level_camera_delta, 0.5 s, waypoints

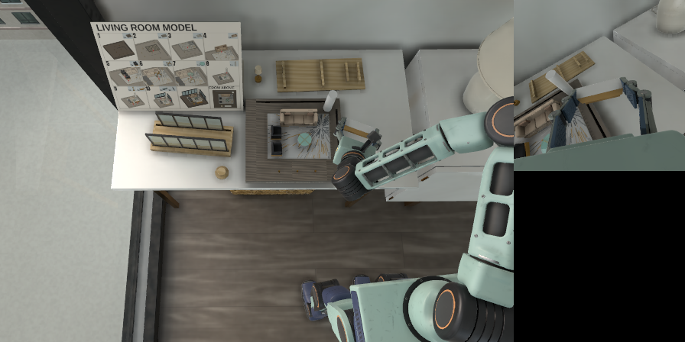R 303 1054 422, 29 60 74, 93 0 -37, 89. Base. Camera 1172, 0 96 27, 100 0 0

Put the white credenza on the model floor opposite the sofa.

R391508418500468500490 B500500500
